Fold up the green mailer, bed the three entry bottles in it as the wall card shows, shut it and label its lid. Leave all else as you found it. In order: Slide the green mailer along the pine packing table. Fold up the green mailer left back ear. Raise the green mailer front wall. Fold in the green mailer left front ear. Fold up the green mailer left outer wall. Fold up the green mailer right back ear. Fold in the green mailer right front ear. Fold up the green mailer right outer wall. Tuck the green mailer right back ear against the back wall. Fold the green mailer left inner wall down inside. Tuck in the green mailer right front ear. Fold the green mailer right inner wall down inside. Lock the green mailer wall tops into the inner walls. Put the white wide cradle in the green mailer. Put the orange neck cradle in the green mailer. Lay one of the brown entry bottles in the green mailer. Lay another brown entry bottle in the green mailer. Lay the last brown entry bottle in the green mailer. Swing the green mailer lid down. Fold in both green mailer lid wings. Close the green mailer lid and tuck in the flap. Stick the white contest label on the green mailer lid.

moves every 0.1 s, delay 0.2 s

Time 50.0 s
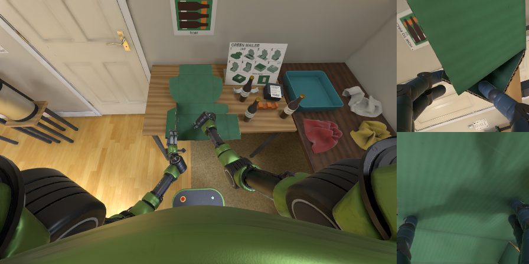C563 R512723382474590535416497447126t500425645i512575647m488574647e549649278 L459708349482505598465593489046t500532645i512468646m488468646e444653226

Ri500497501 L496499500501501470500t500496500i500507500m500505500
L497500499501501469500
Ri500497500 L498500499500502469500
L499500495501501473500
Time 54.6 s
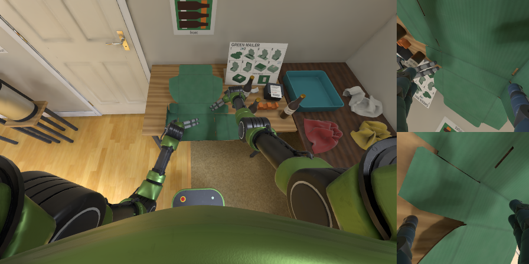C564 R541714411449586511434470431126t500425646i512573647m488574647e562626314 L485700366544567560411539521126t500575646i512426647m488426647e454655247

R507503482493495511500 L513533525490520529500
R506504480492495511500 L513532523490519528500
R505502484493496509500 L510533517492515521500
R503502489495497506500 L507533510495510513500
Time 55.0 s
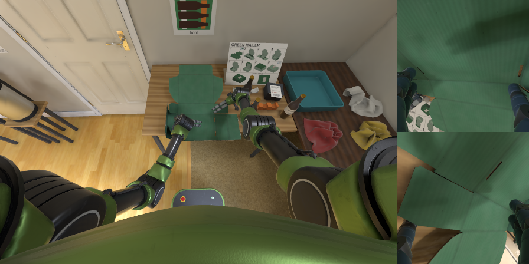C564 R543715406439580503441458431126t500425646i512573647m488574647e566625315 L489711374530586542409513540126t500575646i512426647m488426647e461651264

L503535503
L502533500
Rt500501500 L501524499500500501500
hold
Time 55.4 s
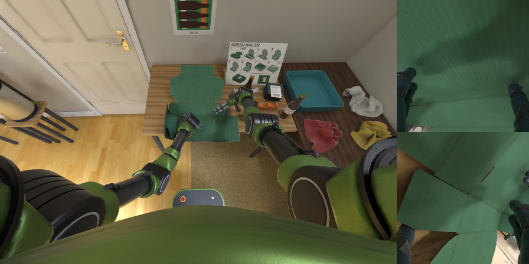C564 R543714403436577498445453431126t500424645i512573647m488574647e567624316 L490722377524590535412504547126t500575646i512426647m488426647e464649271

Li500501500
Lt500498500
Rt500502501
Lt500498501i500502501
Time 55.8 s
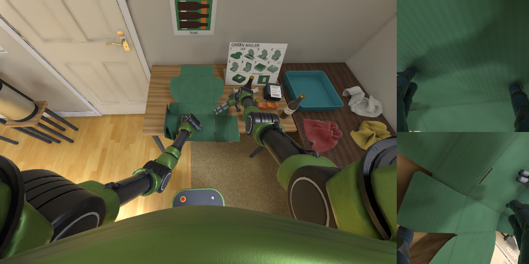C564 R543714403436577498446452431126t500424645i512573647m488574647e567623318 L490723378523590536412503547126t500576645i512425646m488426647e465648274

R503495497497497501500
R506479491492493502500
R507465483487489502500t500502501 Lt500497501i500503501
R505457478485487503500t500502501 Li500503502
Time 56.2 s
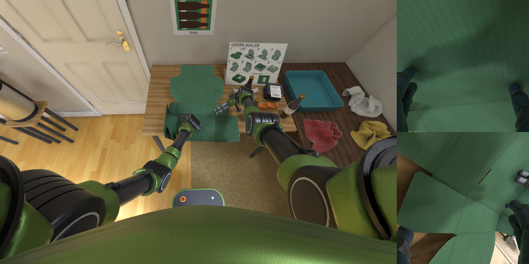C564 R544711401435576492449449431126t500425645i512573647m488574647e568624317 L490723378523590536412503547126t500576645i512425646m488426647e465648273

R496456477487489505500
R484459479491494509500 Lt500497502i500504502
R471464484496499512500 Lt500497502
R461472490498503514500
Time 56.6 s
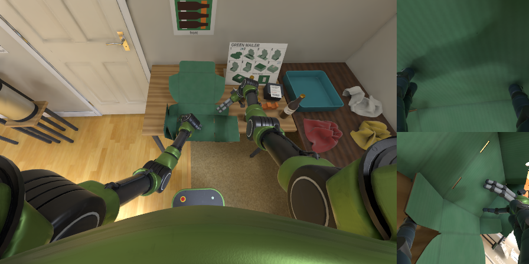C564 R541696394433570475460437433126t500425646i512574647m488574647e568627313 L490723378523590536412503547126t500576645i512425646m488426647e465648273

R455481497499504514500 Lt500496502i500505502
R453492501499504513500
R457501503499503512500t500500499
R464508504499503510500
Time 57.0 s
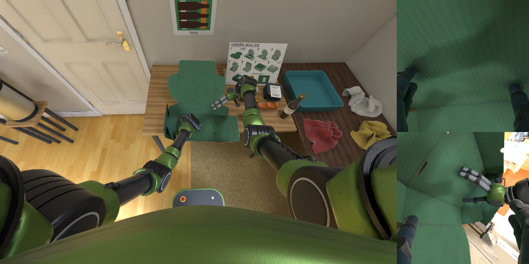C564 R528689392423560477466432435126t500426646i512574647m488574647e565632309 L490723378523590536412503547126t500576645i512425646m488426647e465648274

R475509504499502508500t500499500 Lt500495501
R486506504t500499500 Li500506502
R504501501500500500500
R523495497501499495500 Lt500495502
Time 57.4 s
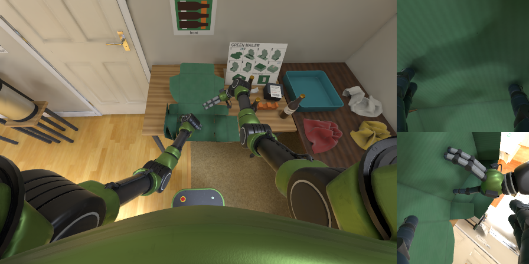C564 R518691393417552478471428437126t500425645i512574647m488574647e562631310 L490723378523590536412503547126t500576645i512424646m488426647e465648274

R540494495501497491500 Li500507502
R548498496500496489500
R549507500500496488500 Li500508503
R547516503500496487500 Lt500494503
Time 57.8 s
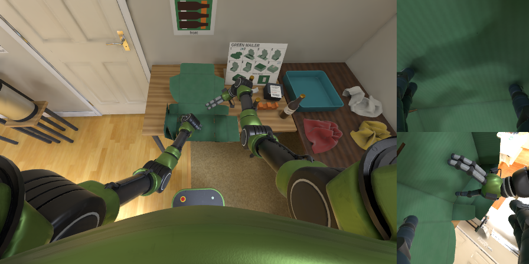C564 R527689392422558477467431436126t500425645i512574647m488574647e565632308 L490723378523590536412503547126t500576645i512425646m488426647e465648274

R539520494497502490500
R527517476492513496500 Lt500493503
R518512459488523502500 Li500509504
R514508450485529507500
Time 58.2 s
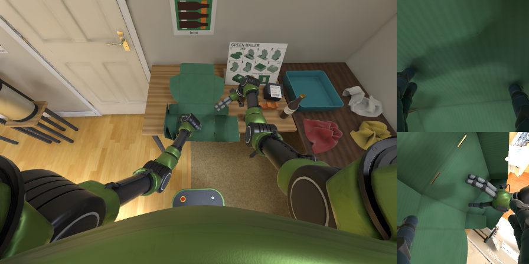C564 R541695388428566478456432441126t500425645i512574647m488574647e568632307 L490723378522590536412503547126t500576645i512424646m488426647e465648273

R517506449484529510500
R522508452483529513500 Lt500493503i500510504
R528509457483528516500
R533510460483527518500
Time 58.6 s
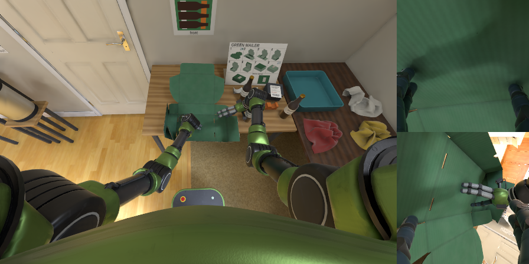C564 R546696374418557492449421467126t500425645i512574647m488574647e570645289 L490723378523590536412503547126t500576645i512425646m488426647e465648274

R535510463483526519500 Li500510504
R536511465483525520500 Li500511504
R535512467484525520500 Lt500492503
R534512469485525521500
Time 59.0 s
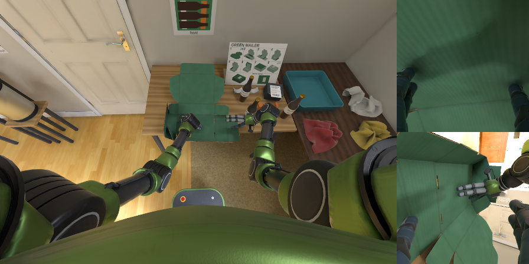C563 R556698361408538511461408498126t500425645i512574647m488574647e573649276 L490723378523590536412503547126t500576645i512425647m488426647e465648274

R531512471485524522500
R527512474486524523500 Li500512503
R521512476486523524500
R516512478487523524500
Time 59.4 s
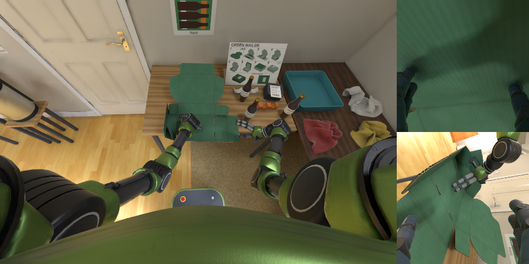C563 R567701352407519532488403522126t500425645i512574647m488574647e575651269 L490723378523590536412503547126t500576645i512425646m488426647e465648274

R510511481488522525500 Lt500491503
R505511483488522526500
R501511486489521527500 Lt500491504i500513505
R499510488489521527500
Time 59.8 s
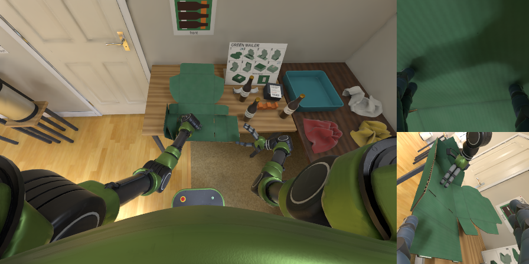C563 R571703345416499555523409535126t500425645i512574647m488574647e574653262 L490723379523590536412503547126t500576645i512425645m488426647e465648274

R497509491490521528500 Lt500490504i500514505
R496509492490521528500
R497505501492518525500 Li500514505
R500497516494513518500
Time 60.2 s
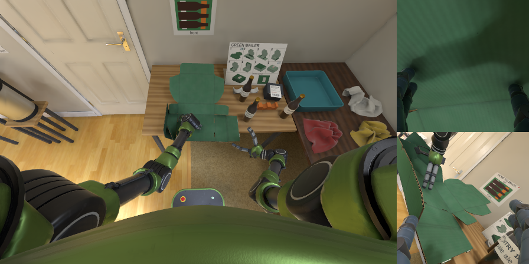C563 R570705342438482576563430534126t500425645i512574647m488574647e571654257 L490723379523590536412503547126t500576645i512425646m488426647e465648274

R500490534496508510500 Li500515505
R496488548498503505500
R486486551 Lt500490504
R473485547 Li500516505
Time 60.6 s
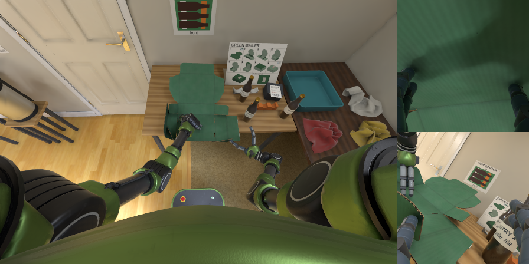C563 R569702353448478583574440531126t500424645i512574647m488574647e571654258 L490723379523590536412503547126t500576645i512425646m488426647e465648274

R459485535
R449486522 Lt500489504
R446491508
R448497498 Li500517506
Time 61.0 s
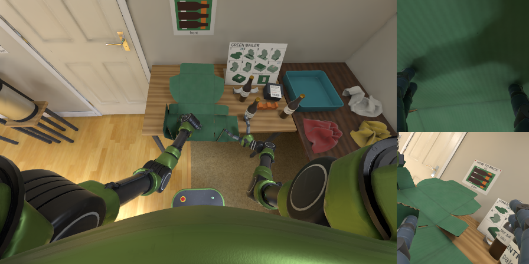C563 R555696364448478582574440531126t500425645i512574647m488574647e568654260 L490723378523590536412503547126t500576645i512425646m488426647e465648274

R455503492
R462507488
R473507489 Lt500489503
R485506492500500500500 Li500518505
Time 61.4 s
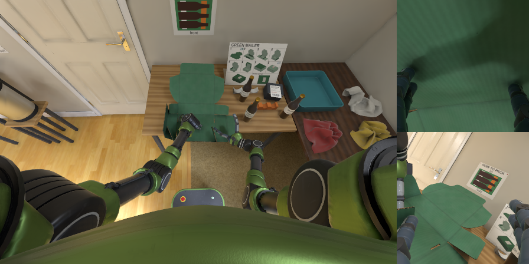C563 R541696362448478583574440531126t500425645i512574647m488574647e563655252 L490723379523590536412503547126t500576645i512425646m488426647e465648274

R504502501
R525498511
R543497515 Lt500488504
R553500513 Lt500488505i500519505
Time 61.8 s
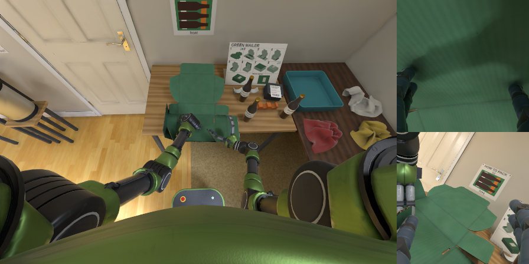C563 R540696361448478583574440530126t500425646i512574647m488574647e563655251 L490723379523590536412503547126t500576645i512425646m488426647e465648274

R556506505
R556513496
R545523482498501501500
R528534467494503503500 Li500519506
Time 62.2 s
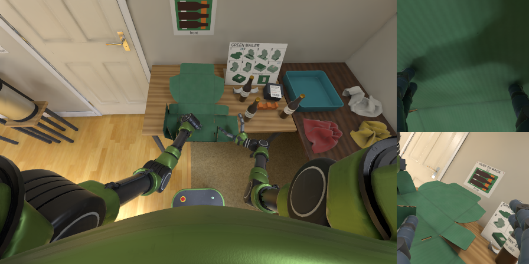C563 R559697363448478583574440531126t500425646i512574647m488574647e568654259 L490723378523590536412503547126t500576645i512425646m488426647e465648274

R512544456490505504500 Lt500487505
R503552453486508505500 Li500520506
R503556466484511505500
R506560489482515505500
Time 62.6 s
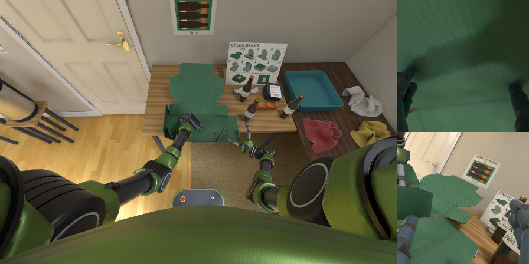C563 R564708351453484587578446532126t500425646i512574647m488574647e568654256 L490723379523590536412503547126t500576645i512425646m488426647e465648274

R511547512484516506500
R515521529487514507500
R512491531491510509500 Li500521506
R503466521493506512500 Lt500487504
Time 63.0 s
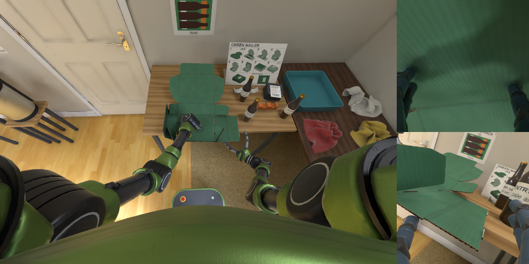C563 R567723351469497595586457527126t500425645i512574647m488574647e570654258 L490723379523590536412503547126t500575646i512425646m488426647e465648274

R488457509494503515500
R472460502495501517500
R463471500497500515500
R461483499 Li500522506
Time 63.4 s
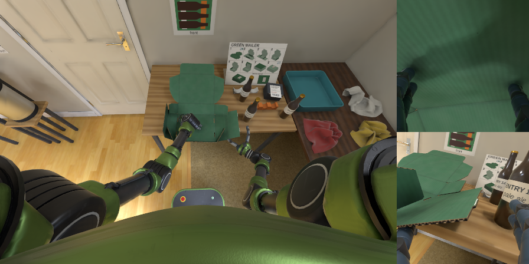C563 R565711356474501596593472525126t500424645i512574647m488574647e563655250 L490723379523590536412503547126t500575645i512425646m488426647e465648274

R470492499500500506500
R482498499
R503503500500500501500t500497499 Lt500487505
R525509501500499498500t500496499 Li500522506
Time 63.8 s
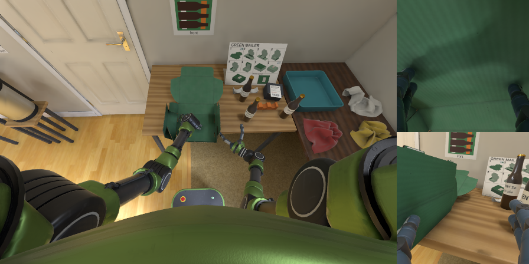C563 R554706356474500597595481526126t500428646i512574647m488574647e560655243 L490723379523590536412503547126t500575645i512425646m488426647e465648274

R535511502501499497500
R527510502t500496498
R514507502500500499500 Li500523507
Rt500497499
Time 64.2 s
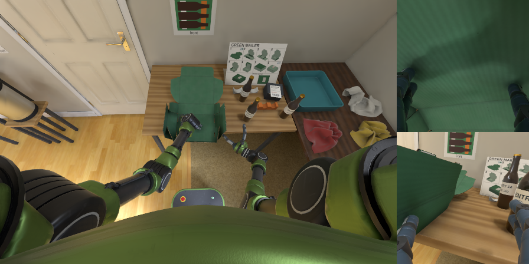C563 R562708356473500596594478526126t500425646i512574647m488574647e562655247 L490723379523590536412503547126t500575646i512425646m488426647e465648274

R502503501
Li500523506
R503505500500500499500t500499499
R514514499502500493500
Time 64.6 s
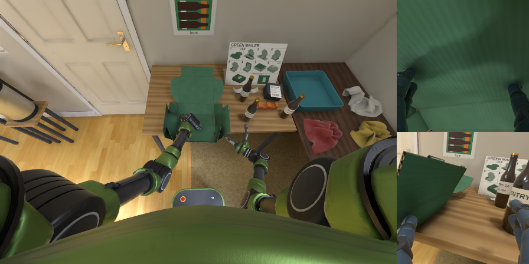C563 R562708356473500596594478526126t500424646i512574647m488574647e562655248 L490723379523590536412503547126t500575646i512426647m488426647e465648274

R524523496504500486500 Lt500487504
R525526481504500485500t500499499
R518523468503500488500t500501500
R509516469 Lt500488504
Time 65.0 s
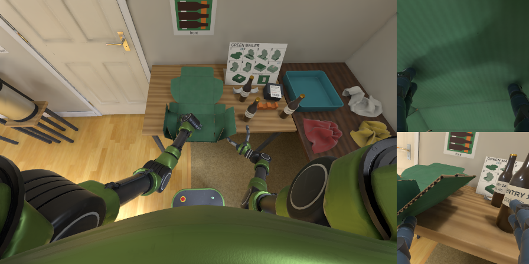C563 R568713354473500596591466525126t500423645i512574647m488574647e564655251 L490723379523590536412503547126t500575646i512426647m488426647e465648274

Rt500501501
Li500522505
hold
hold
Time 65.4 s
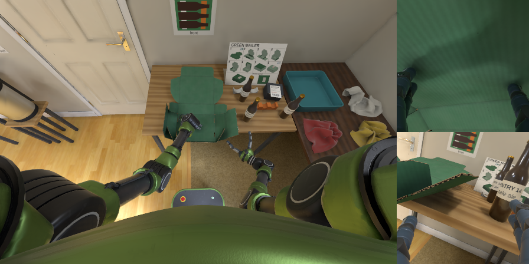C563 R570716346473500596589461525126t500424645i512574647m488574647e562655248 L490723379523590536412503547126t500575645i512426647m488426647e465648274

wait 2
R501505501
hold
R502505502
Lt500489505
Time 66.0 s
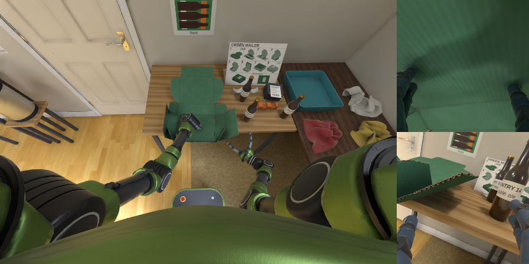C563 R570716346473500596589461525126t500424646i512574647m488574647e562655248 L490723379523590536412503547126t500575645i512426646m488426647e465648274

hold
hold
R483504485500503508500t500503500i500498500m500498500 Lt500489504
R464504473500506517500t500511500i500489500m500489500
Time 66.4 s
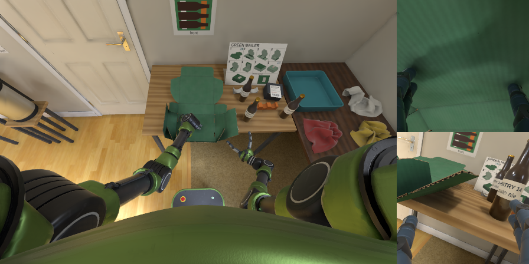C563 R570717347473500596589461525126t500424646i512574647m488574647e562655249 L490723379523590536412503547126t500575646i512427647m488426647e465648274

R449500472500510527500t500511500i500488500m500488500 Lt500489503i500521506
R450495483501510529500t500511499i500489499m500489499
R466496492500508523500t500510499i500489499m500490499
R485499499t500511500i500489500m500489500
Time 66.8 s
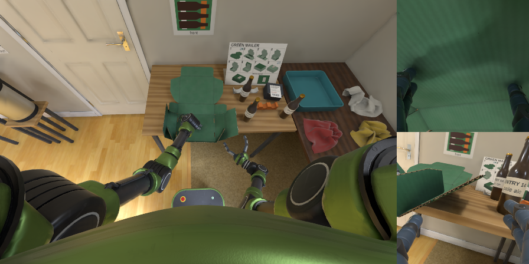C563 R556716340483495598597484516107t500437646i512561647m488561647e556654239 L490723379523590536412503547126t500575646i512426647m488426647e465648275

R498502509t500512500i500487500m500488500 Li500521506
R502502520t500512500i500487500m500487500
R502502528t500512500i500488500m500488500
R501502529500500498500t500512500i500488500m500488500
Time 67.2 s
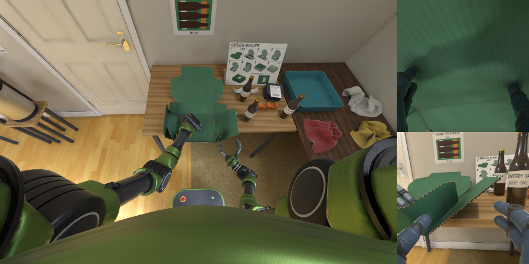C563 R552715340487493599599495512082t500449646i512548646m488549647e557654237 L490723379523590536412504547126t500575645i512426647m488426647e465648274

R500500521499500488500t500511500i500495500m500490500
R499497511498500477500t500505500i500495500m500495500
R498494504497501468500t500501500i500499500m500499500
R498493500496502464500t500508498i500492499m500494499 Lt500490504
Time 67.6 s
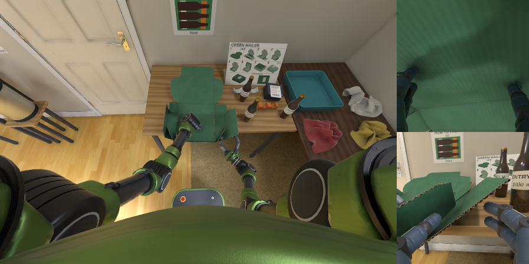C563 R551715348487494599599488512056t500463646i512537646m488536647e559654239 L490723378523590536412503547126t500575646i512426647m488426647e465648274

R498492500495503463500t500517496i500486498m500487498
R498492500495504463500t500523494i500481496m500483496
R498494500494505463500t500517496i500485497m500489498 Li500520505
R499496500495506463500t500509499i500488498m500495500
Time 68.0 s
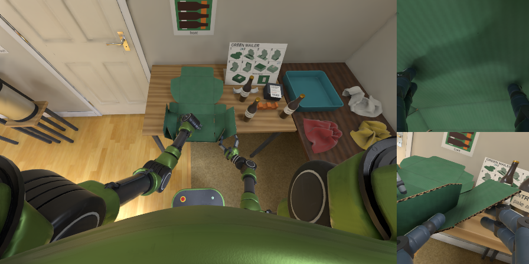C563 R550712349488504599586451512042t500471644i512532646m488527645e557652227 L491723379523590536412504547126t500575646i512427647m488426647e465648275

R500497499496506466500t500502501i500490499
R501497500497505470500t500499502i500493500m500502502 Lt500490503
R500497501498505473500t500497502i500497500m500504502
R499499502499504474500t500497501i500499500
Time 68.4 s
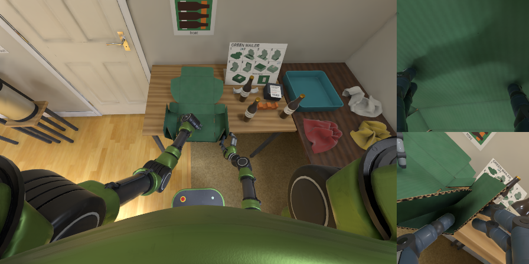C563 R548710348499514599558420511026t500479643i512525646m488520645e561650219 L491723379523590536412504547126t500575646i512427647m488426647e465648275

R498500502500503474500t500497501m500503501
R498501502500502473500t500497501i500500499m500502500 Lt500490504i500519505
R497502502499502470500t500496501i500500499m500502500
R496503502499502466500i500499500m500502500
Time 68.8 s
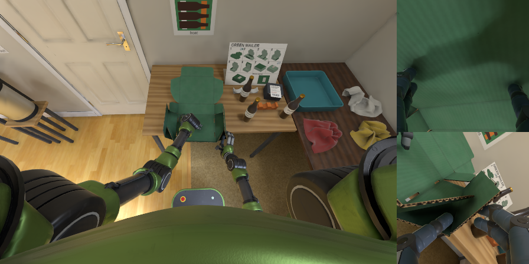C563 R546708348506513599537408510030t500477644i512525646m488523646e568650219 L491723379523590536412504547126t500575645i512427647m488426647e465648275

R495504502500502463500i500499500 Lt500490504
R495504502500501461500 Li500518505
R494505502500501461500
R494506502500501461500
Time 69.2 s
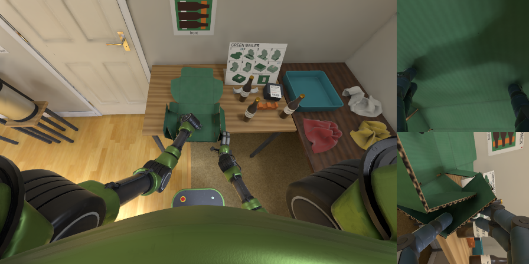C563 R543708348512510599501401510033t500476644i512527647m488525646e573651225 L491723379523590536412504547126t500575646i512427647m488426647e465648275

R494508502500501461500
R494508502500500462500t500496501
R497508503499500472500 Li500517505
R500506503499500486500i500499500
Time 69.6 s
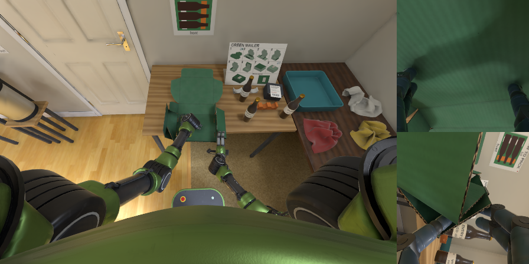C563 R540708348516504599460409510032t500477644i512527647m488525646e572653234 L491723379523590536412504547126t500575646i512427647m488426647e465648275

R505503502499501504500m500501500
R508502502500500517500t500492500i500506500m500507500
R510500502500500525500t500499500i500499500m500499500
R511500502500500529500m500498500 Li500517505
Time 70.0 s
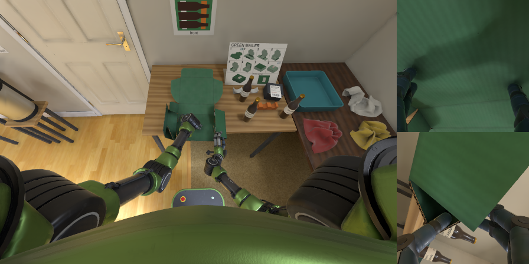C563 R540709348516502599449415510035t500474645i512526646m488526646e572653234 L491723379523590536412504547126t500575646i512427647m488426647e465648275

R510499501500500530500 Lt500491503
R509500501500500531500t500495501i500503500m500505500
R509500501500500531500t500493501i500506500m500507501 Li500516505
R510500502499500531500m500507500
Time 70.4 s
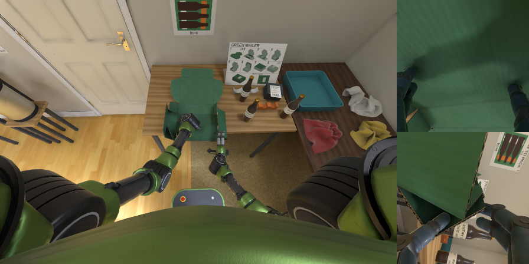C563 R542708348515507599479403510037t500473645i512528647m488526646e573652227 L490723379523590536412503547126t500575646i512427647m488426647e465648274

R511501502499499530500i500504500
R511501500500499528500t500498500
R509501490500499520500i500499500
R507502479500499511500i500498499
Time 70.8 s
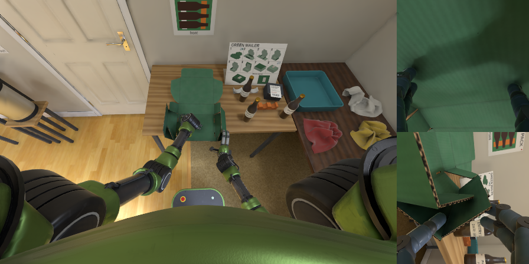C563 R545707348511512599518402510051t500467646i512537647m488533646e571650220 L490723379523590536412503547126t500575646i512426647m488426647e465648274

R505502470i500497499 Lt500492503
R504502468
R504502477i500497500 Li500516505
Ri500498500
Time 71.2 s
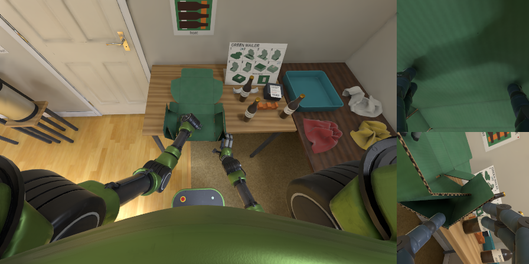C563 R546707341509513599527404510051t500466646i512535646m488533646e573647213 L490723379523590536412503547126t500575646i512426647m488426647e465648274

R505502498
hold
Lt500492503i500515505
hold
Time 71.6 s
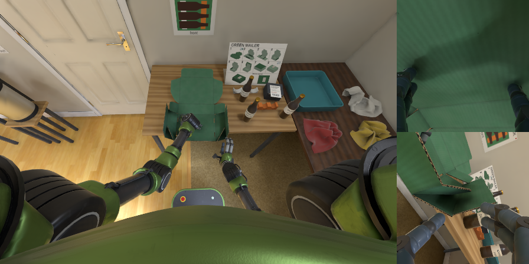C563 R545707336509513599527404510050t500466646i512533646m488533646e575646211 L490723379523590536412504547126t500575646i512427647m488426647e465648274

hold
hold
R504502503 Lt500493503i500515504
hold
hold
Li500514504
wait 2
R510495503498494491500t500492499i500509500m500508500
R515488503497488481500t500483499i500517500m500517500 Li500513504
R519483505495482473500t500476500i500524500m500524500
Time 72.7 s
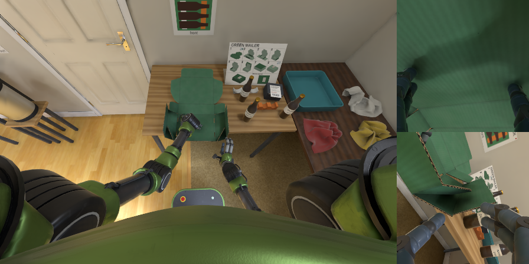C563 R546707336508513599525404510053t500464646i512534646m488535646e575646210 L490723379523590536412504547126t500575646i512427647m488426647e465648274

R519483509495480471500t500475500i500527500m500525500
R517486515494478472500t500476501i500523501m500525500
R514489521494476473500
R510492528494474474500t500491499i500509499m500509499
